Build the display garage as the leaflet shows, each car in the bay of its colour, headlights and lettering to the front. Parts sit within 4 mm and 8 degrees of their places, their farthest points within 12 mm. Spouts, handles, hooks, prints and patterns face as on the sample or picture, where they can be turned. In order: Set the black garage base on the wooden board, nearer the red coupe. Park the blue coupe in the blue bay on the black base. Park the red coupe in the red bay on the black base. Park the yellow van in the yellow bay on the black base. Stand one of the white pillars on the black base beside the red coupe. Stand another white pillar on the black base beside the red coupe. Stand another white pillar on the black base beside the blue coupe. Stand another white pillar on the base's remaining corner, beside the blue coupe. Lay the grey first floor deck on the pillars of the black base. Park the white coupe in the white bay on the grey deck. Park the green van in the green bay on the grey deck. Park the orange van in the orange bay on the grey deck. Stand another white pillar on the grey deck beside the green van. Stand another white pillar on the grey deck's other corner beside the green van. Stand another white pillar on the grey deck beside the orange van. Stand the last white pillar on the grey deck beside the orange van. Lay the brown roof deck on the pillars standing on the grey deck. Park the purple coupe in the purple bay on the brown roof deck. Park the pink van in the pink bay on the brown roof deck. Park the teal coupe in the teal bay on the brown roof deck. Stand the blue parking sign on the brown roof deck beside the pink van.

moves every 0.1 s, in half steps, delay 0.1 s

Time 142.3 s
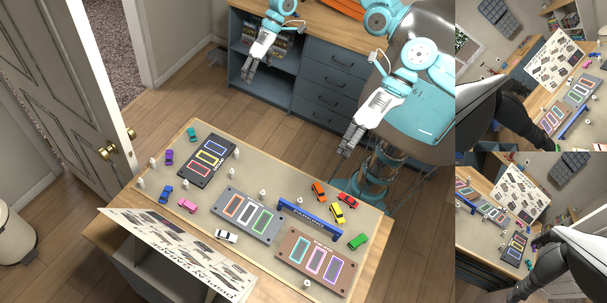C553 R533682471500600500431500428096t515488623i521606624m504606625e589585521 L582654377500600500569500573096t515512623i521394624m504394625e658619353

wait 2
R498498496498500501500
R495498491495500503500
R490496485489498506500
R486494482486498508500
R483490477484500508500
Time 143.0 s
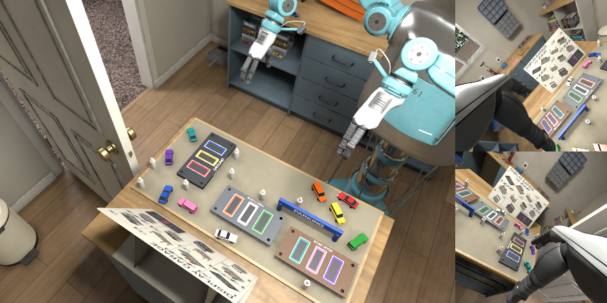C553 R532682469498600496431496427096t515488623i521606624m504606625e589587523 L582654377500600500569500573096t515512623i521394624m504394625e658619353

R480488475483500511500
R475488470480502513500
R472486469478504514500e487542532
R469486471479504516500e485550535
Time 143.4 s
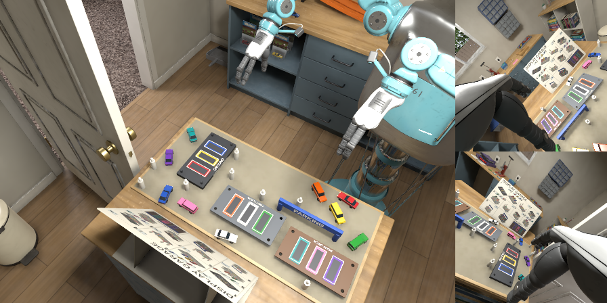C553 R527679463490598484432481429096t515488623i521606624m504606625e587592529 L582654377500600500569500573096t515512623i521394624m504394625e658619353

R467488472481506515500e482556535
R468490470482508514500e480562531
R470496469486508512500e477568526
R474500469490506507500e476572522
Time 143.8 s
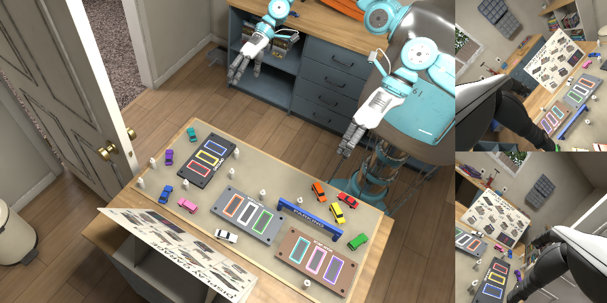C553 R520677457479593470432464436096t515488623i521606624m504606625e584604535 L582654377500600500569500573096t515512623i521394624m504394625e658619353

R479506466493506504500e472574515
R488514461497504499500e468578508
R497522456503498496500e466580500
R504528452508492494500e466578491
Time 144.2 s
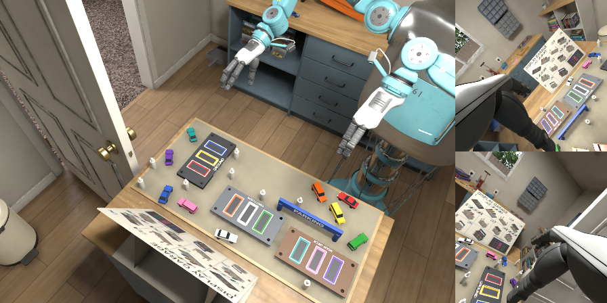C553 R515678448476591467430460441096t515488623i521606624m504606625e576623539 L582654377500600500569500573096t515512623i521394624m504394625e658619353

R514532450510486490500e465574480
R523536445516478487500e461574473
R528538442518470488500
R532538437521462489500
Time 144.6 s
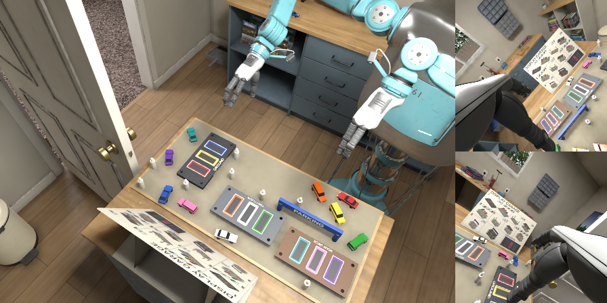C553 R518685439485595472434469432096t515488623i521606624m504606625e570635535 L582654377500600500569500573096t515512623i521394624m504394625e658619353

R538540439524456489500e457554441
R543534436523448492500
R547524436523440497500
R553516438521436498500e465526421
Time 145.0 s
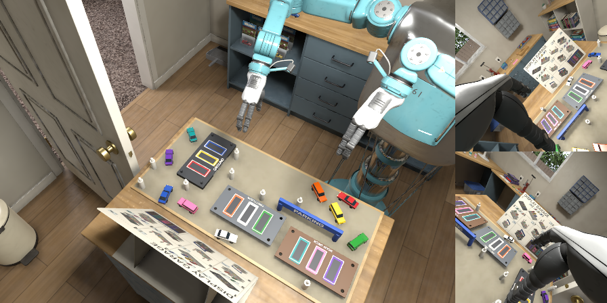C553 R526693426499599485457486411096t515488623i521606624m504606625e561647523 L582654377500600500569500573096t515512623i521394624m504394625e658620353

R553506442517434498500e468512419
R552496445512432501500e473504419
R554490448508432502500e477496424
R552482454505432502500e481492422
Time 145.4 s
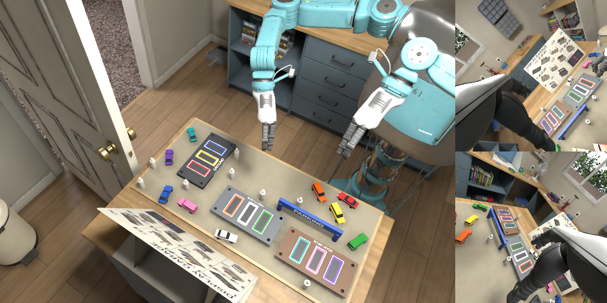C553 R538694414505600499503499400096t515488623i521606624m504606625e554651506 L582654377500600500569500573096t515512623i521394624m504394625e658619353

R548476458503436501500e485488426
R544472463499440503500e490482435
R540472469497446504500e493478445
R536472474496452502500e496478450
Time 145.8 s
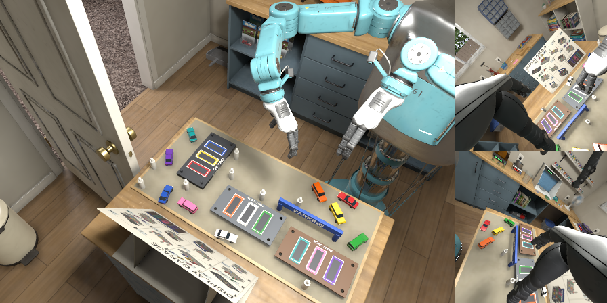C553 R548690405502600503548502412096t515488623i521606624m504606625e551648491 L582654377500600500569500573096t515512623i521394624m504394625e658619353

R530474479496458502500e498482458
R525478482496466502500e499484464
R520482487498474501500e500486470
R513486491498482501500e500488479
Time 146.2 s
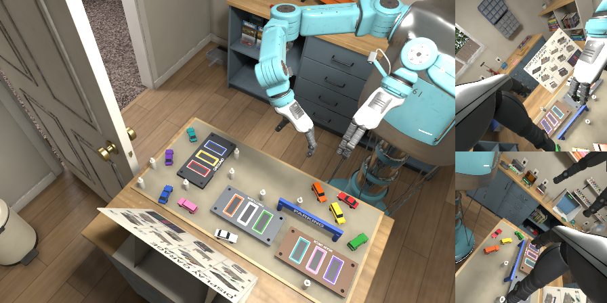C553 R555684400500600501573501432096t515488623i521606624m504606625e550644482 L582654377500600500569500573096t515512623i521394624m504394625e658619353

R506492494497490499500
R502498499
hold
hold
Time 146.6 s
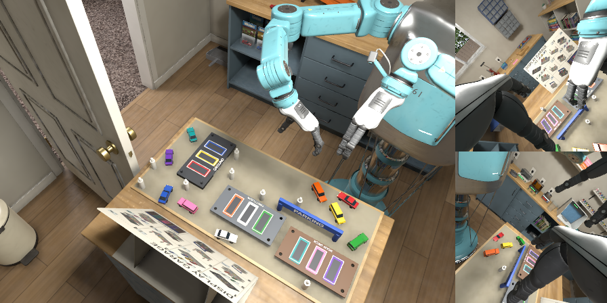C553 R556682399500600500579500439096t515488623i521606624m504606625e550643479 L582654377500600500569500573096t515512623i521394624m504394625e658619353

hold
B501495501
B503486502
B505475503
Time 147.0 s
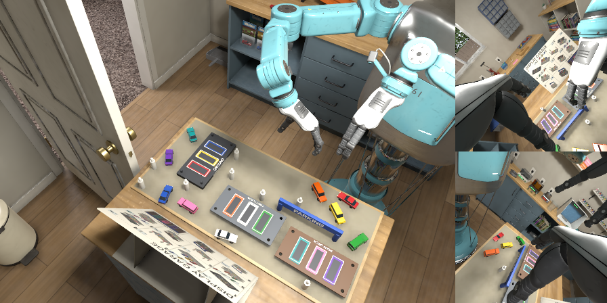C553 R556682399500600500579500439096t515488623i521606624m504606625e550643480 L582654377500600500569500573096t515512623i521394624m504394625e658619353

R495502503 B507464505
B508455507
B510448508
B511442508
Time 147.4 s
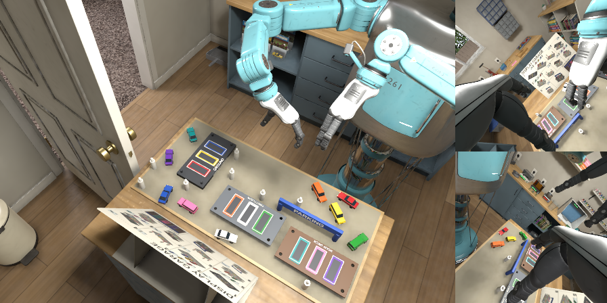C553 R542682406500600500580500440096t515488623i521606624m504606625e537643486 L568654385500600500567500574096t515512623i521394624m504394625e647619361

B512438508
B512437509
B512437509
B512438509
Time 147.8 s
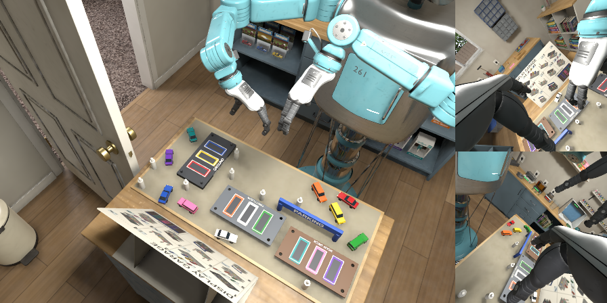C553 R516682419500600500582500442096t515488623i521606624m504606625e506643500 L543654399500600500565500576096t515512623i521394624m504394625e620619379

B512441509
B510446508
B509454506
B507462505
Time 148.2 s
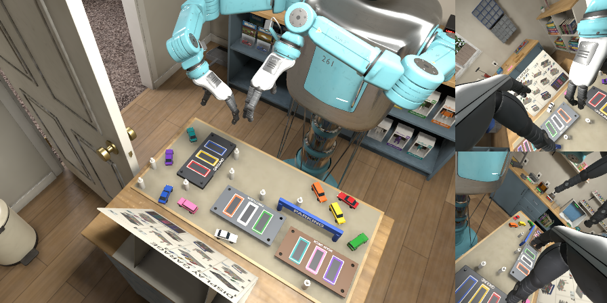C553 R498683428500600500583499444096t515488623i521606624m504606625e489643507 L525654408500600500563500577096t515512623i521394624m504394625e605619388

B505472504
B503482503
B502492501
hold
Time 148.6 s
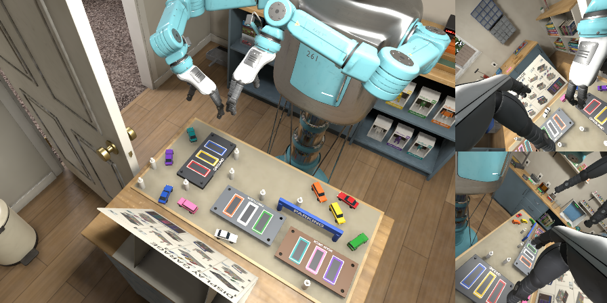C553 R489682432500600500584499445096t515488623i521606624m504606625e477643512 L516654413500600500563500578096t515512623i521394624m504394625e595619395

hold
hold
hold
hold
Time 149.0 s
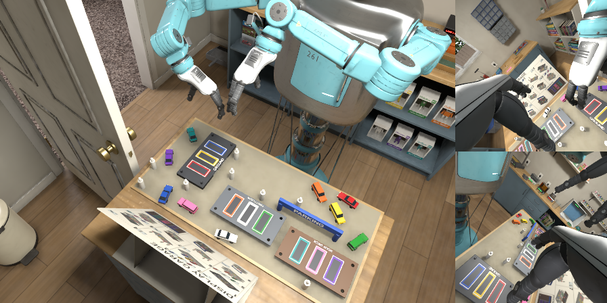C553 R489682432500600500584500445096t515488623i521606624m504606625e477643512 L517654412500600500563500578096t515512623i521394624m504394625e594619395

hold
hold
hold
hold
R500498500e499506498 L500498500e498504501
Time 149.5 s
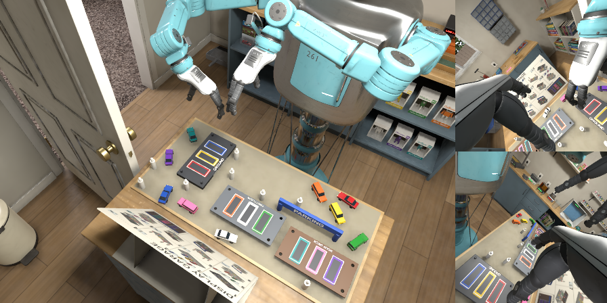C553 R489682432500600500584500445096t515488623i521606624m504606625e477643512 L517654412500600500563500578096t515512623i521394624m504394625e594619395

Re497510499 Le498508501
Re497512499 Le499510503
Re497514499 Le497510504
Re496516497 Le497512504
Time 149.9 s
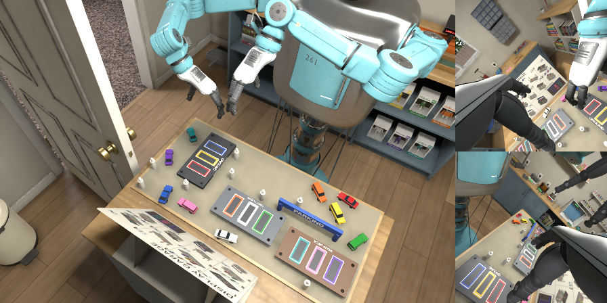C553 R489682432500600500584500445096t515488623i521606624m504606625e476644512 L517654412500600500563500578096t515512623i521394624m504394625e594621395

Re496518497 L501498502e497514504
Re495522496 Le495518503
R500496500e495524496 Le496518505
Re494526494 Le496520505
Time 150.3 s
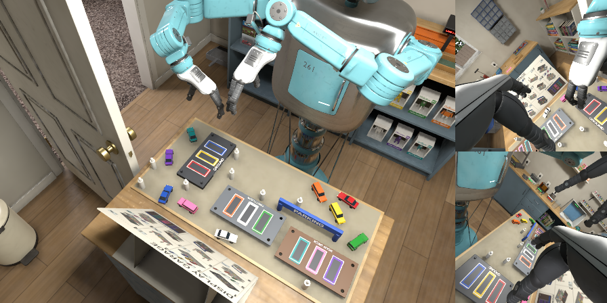C553 R489682432500600500583500445096t515488623i521606624m504606625e475648511 L517654412500600500563500578096t515512623i521394624m504394625e594624396

Re494526494 Le494522506
Re496526493 Le494522506
Re495526491 Le494520506
Re495526491 Le495518507
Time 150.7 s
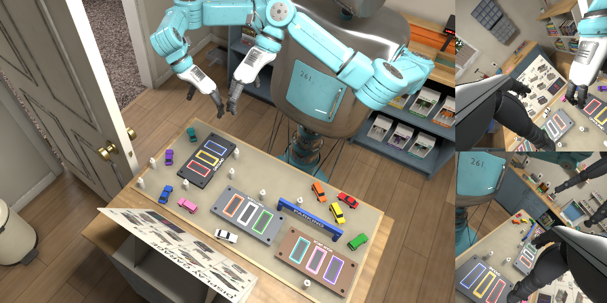C553 R489682432500600500584500445096t515488623i521606624m504606625e474655509 L517654412500600500563500578096t515512623i521394624m504394625e592630397

Re495526491 Le495520507
R500500500e495526491 Le493522508
Re494526489 Le493522508
Re494528489 L500500500e493522508
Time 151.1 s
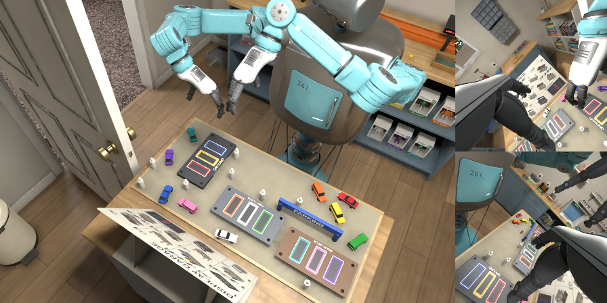C553 R489682432500600500584500445096t515488623i521606624m504606625e473661507 L517654412500600500563500578096t515512623i521394624m504394625e591634398

R500500500e496526488 Le493520508
Re497522490 Le495518507
Re497518490 Le495516507
R500502500e498516492 L500502500e497514506
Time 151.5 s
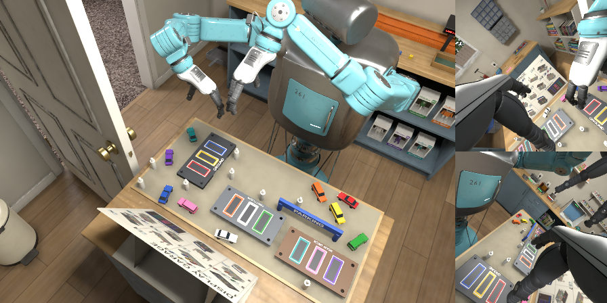C553 R489682432500600500583500445096t515488623i521606624m504606625e472665506 L517653412500600500563500578096t515512623i521394624m504394625e590637400

Re498514492 Le497512506
hold
Re500508496 Le497506504
L500502500
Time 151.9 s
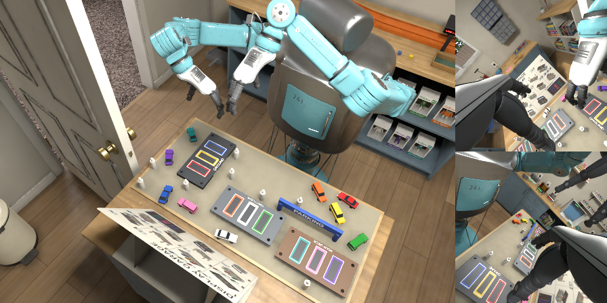C553 R489682432500600500583500445096t515488623i521606624m504606625e472667504 L517654412500600500563500578096t515512623i521394624m504394625e589640401

hold
L499500498
hold
hold
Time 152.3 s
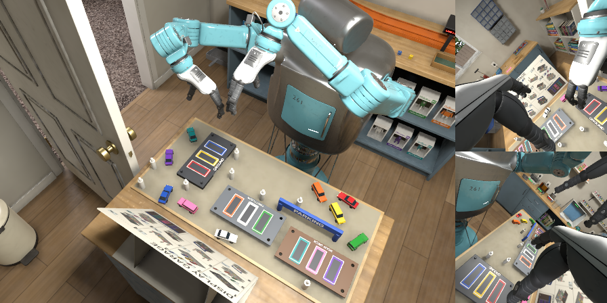C553 R489682432500600500583500445096t515488623i521606624m504606625e472668504 L517654412500600500563500578096t515512623i521394624m504394625e589640401

hold
Ri500501500
Rt500495498i500507497m500503498
Rt500487494i500515492m500511494
Rt500481488i500521486m500519488
Rt500481486i500519485m500519486
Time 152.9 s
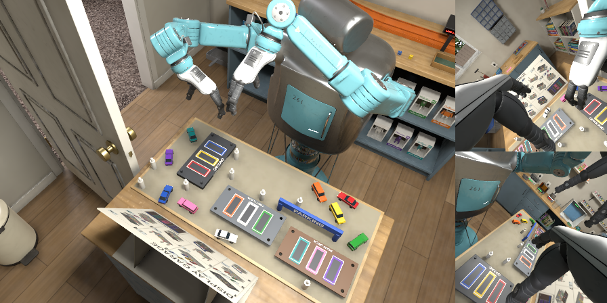C553 R489682432500600500584500445096t515483621i521611622m504610623e472668504 L517654412500600500563500578096t515512623i521394624m504394625e589640401

Rt498489490
Rt500494494m500507494
hold
hold
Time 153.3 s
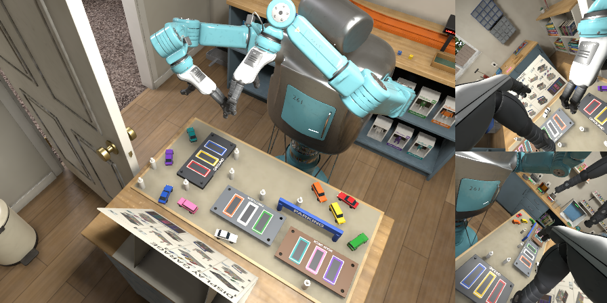C553 R489682432500600500584500445096t515465607i521629608m504630609e472668504 L517654412500600500563500578096t515512623i521394624m504394625e589640401

R496538502499500498500t500504503i500495504m500495504 L508518494500504500500e514506479
R495574503t500510508i500489509m500489509 L519538485500508500500e530506459
R495588503t500512509i500489509m500489509 L538556469500516500500e560506434
R498582501t500506505i500497501m500499500 L555564455500522500500e586508420
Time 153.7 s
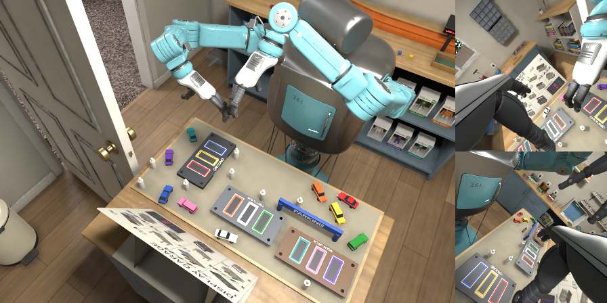C553 R489690433501600499583499445096t515468610i521625611m504625613e471672507 L518658411500600500565500576096t515512623i521394624m504394625e592641397

R502580499t500496497i500498501m500498501 L573570441502528499500e600530408
R502580499t500498499i500498502m500497502 L582572433502534499500e603552409
R499582498i500498503 L583574431502536499500
R500580500t500502502i500498502m500498502 L584574432500536500500
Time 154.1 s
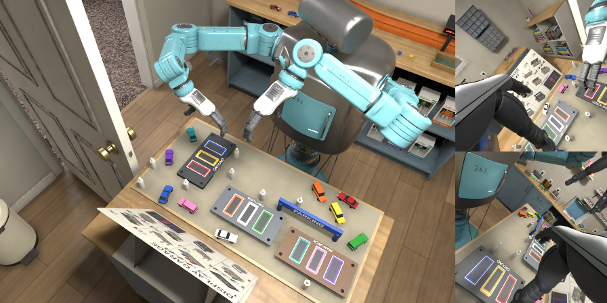C553 R489707433501600499583499445096t515471613i521619616m504620617e470680511 L532672399500600500579500562096t515512623i521394624m504394625e612647379

R500580500t500503501 L586572431500536500500
R500580500t500503502i500499500 L586572431501534497500
R500580500t500509504i500493503m500496501e501526506 L585572430501534497500
R498578501500498500500t500501501i500500499m500500499e502524508 L583574431500536500500
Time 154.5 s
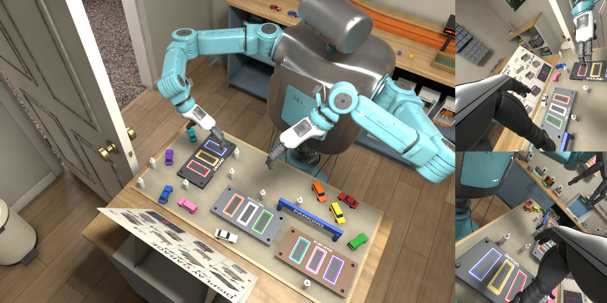C553 R489724432501600499583499445096t515475615i521617617m504618619e469687513 L550687385500600500592500540096t515512623i521394624m504394625e636664366

R500572500i500502499m500501500e502524504 L585572430500536500500
R500564500 L583572431499534498500
R500548500 L575564437499530498500
R500530500 L565554447500526500500
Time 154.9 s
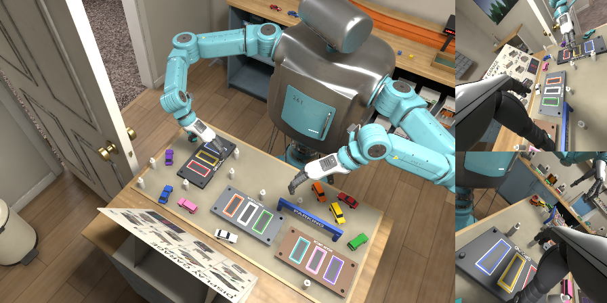C553 R488741432501600499584499446096t515476617i521618617m504618619e470693514 L570705368500600500599500512096t515512623i521394624m504394625e664680368

R500514500 L545538462500520500500
L528524476499512498500
L512512489499506498500
hold
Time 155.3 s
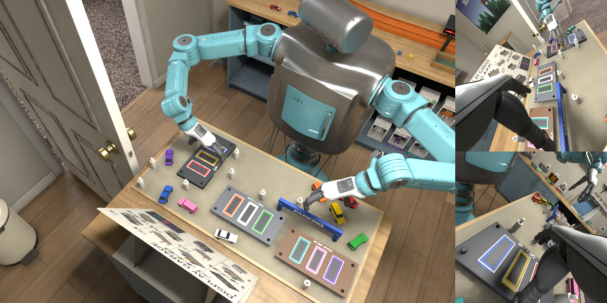C553 R489743432501600499584499446096t515476617i521618617m504618619e470694513 L578711362500600500600500500096t515512623i521394624m504394625e670682371

hold
hold
R501520502
R503538501
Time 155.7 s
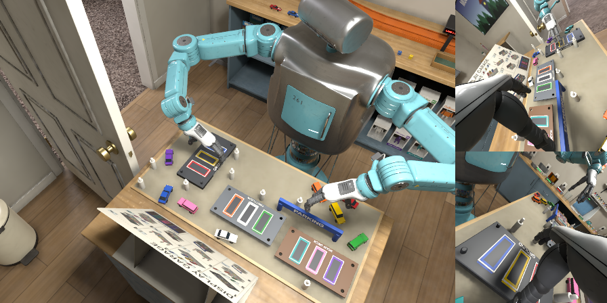C553 R488744432501600499584499446096t515476617i521618617m504618619e470694513 L578712361500600500600500499096t515512623i521394624m504394625e670683371

R503544501499502498500
R500538500
R500528500500500500500
R500520500
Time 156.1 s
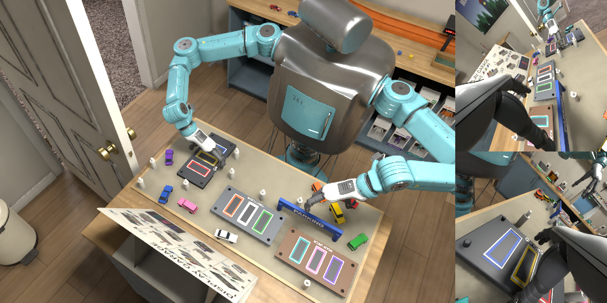C553 R489753433502600499584498445096t515476617i521618617m504618619e471698514 L578712361500600500600500499096t515512623i521394624m504394625e670683371

R500510500
R500504500
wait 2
Rt500505503i500494504m500494504
hold
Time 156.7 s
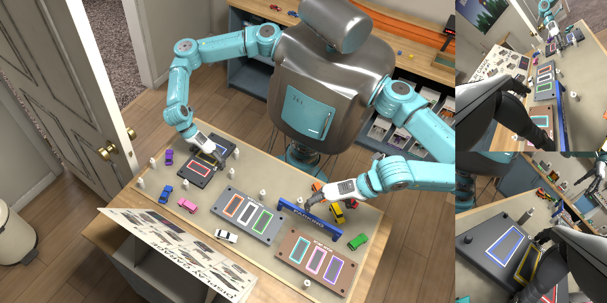C553 R489754433502600499584498445096t515476617i521618617m504618619e471698513 L578712361500600500600500499096t515512623i521394624m504394625e670683371

Ri500494504m500493504
Rt500503501i500498501m500494503
Rm500498500
hold
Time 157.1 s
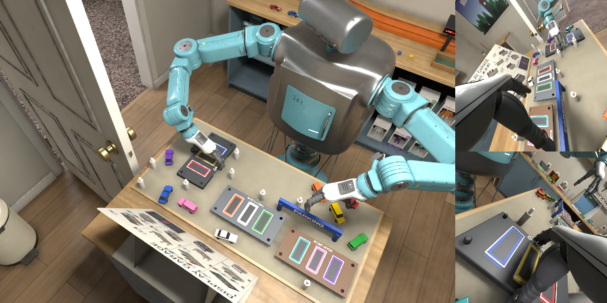C553 R489754432502600499584498445096t515481620i521613620m504612623e471698513 L578712361500600500600500499096t515512623i521394624m504394625e670683371

Rt500504502
hold
Ri500497501m500499500
Rt500507502i500492503m500496501
Rt500515504i500486505m500492502
Rt501522504i500482505m500489502
hold
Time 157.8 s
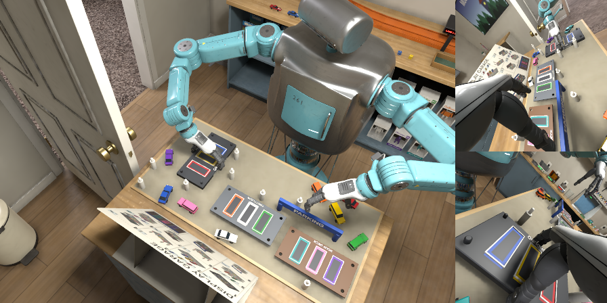C553 R489754432502600499584498445096t515485621i521612621m504611623e471698513 L578712361500600500600500499096t515512623i521394624m504394625e670683371

Rt500522504i499483505
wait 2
R498492501
R500478500
R502452499500498500500
R507428496498494501500e495470496
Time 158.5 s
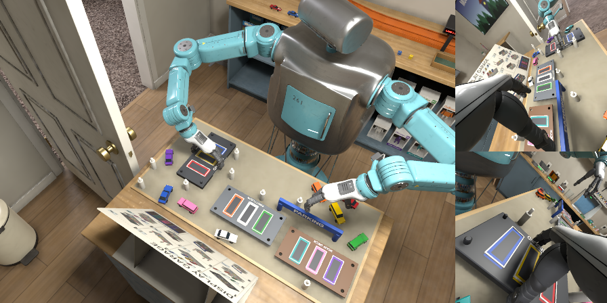C553 R489753433502600500584498445096t515485621i521611621m504611623e471698514 L578712361500600500600500499096t515512623i521394624m504394625e670683371

R522414495498484501500e496464484
R538418491500474500500e497470470
R556438486500460500500e502482449
R567462482500448500500e507492433
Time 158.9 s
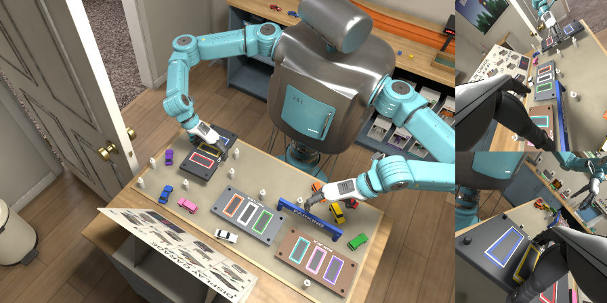C553 R493738432501600499589498455096t515485621i521612621m504611623e470692511 L578712361500600500600500499096t515512623i521394624m504394625e670682371

R575478480500442500500e513496423
R576490482500442500500e518500420
R576494482500442500500t499520503i500483505e524502421
R577496484500442500500e529502419
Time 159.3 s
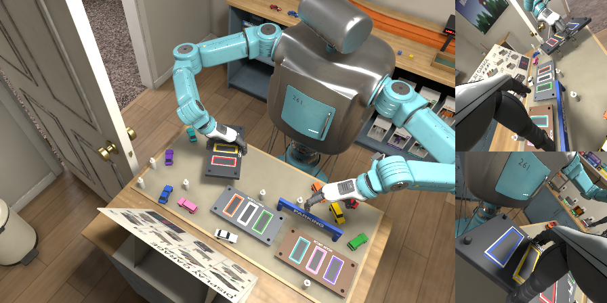C553 R508733428501600500600499493096t516486622i521612621m504612623e472691495 L578712361500600500600500499096t515512623i521394624m504394625e670682371

R576496482500442500500e535500418
R576496482499442498500t499518503e541498417
R576496482499442498500e549496417
R576496482500444500500e558498417
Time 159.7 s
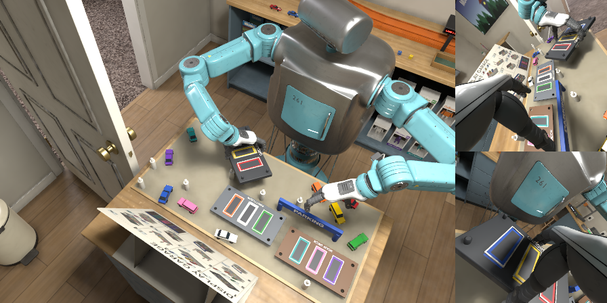C553 R526734423502600500592498540096t516486622i521612621m504612623e482692474 L578712361500600500600500499096t515512623i521394624m504394625e670683371

R576494482500444500500e564494420
R575494483500444500500e567482426
R565496486500452500500e560474438
R552502488500462500500e552482454
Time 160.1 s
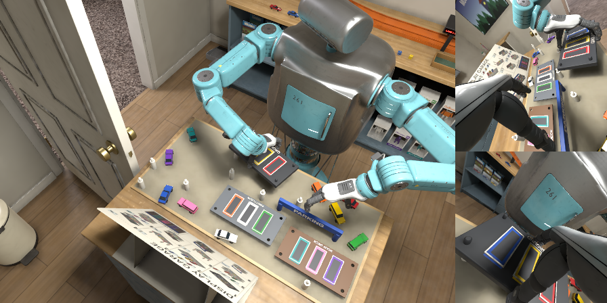C553 R540733420502600501571498570096t516486622i521612621m504612623e493690461 L578712361500600500600500499096t515512623i521394624m504394625e670682371

R532518492498476501500t498517503e535500472
R516534496498488501500e518514488
R504550500500496500500e507526496
R503552501e504528500
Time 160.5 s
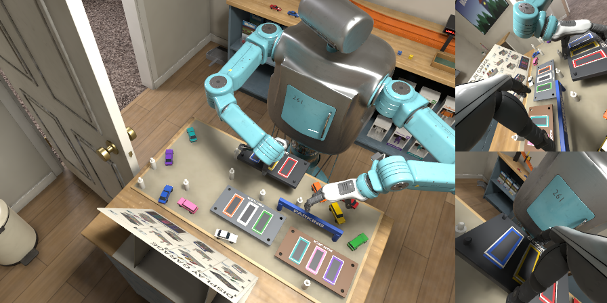C553 R547738418501600501556499583096t515486621i521612621m504612623e501690454 L578712361500600500600500499096t515512623i521394624m504394625e670682371

R501540502e503522501
R500524500e503512501
R500510500e501504502
Rt500519504m501489502
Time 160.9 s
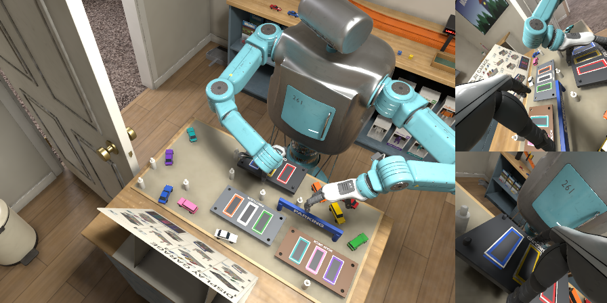C553 R548747418501600501555498583096t515485621i521612621m504611623e501695454 L578712361500600500600500499096t515512623i521394624m504394625e670682371

hold
hold
R500502500501500502500
R500510500503498505500i499485504m500491501
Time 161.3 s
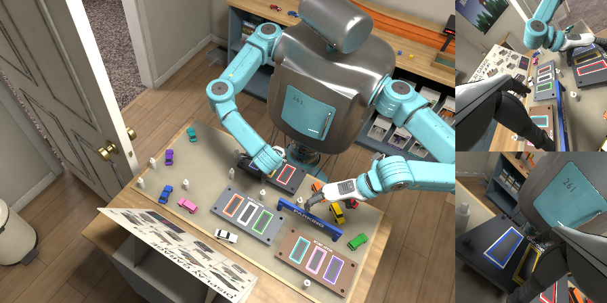C553 R548748418501600501555498583096t515484621i522611621m505611623e502695454 L578712361500600500600500499096t515512623i521394624m504394625e670682371

R501514502
R501512502
R500510500
R500506500
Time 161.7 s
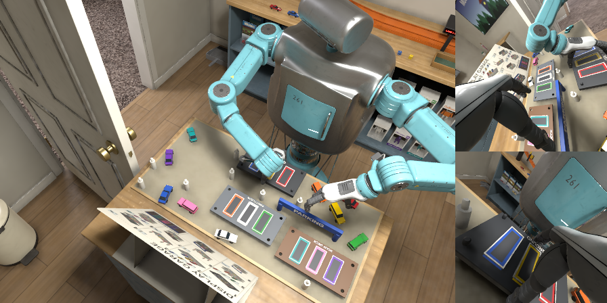C553 R548751418498600503555499584096t515484621i522611621m505610623e503697454 L578712361500600500600500499096t515512623i521394624m504394625e670682371

R500502500
R500500500
Rt501520504
hold
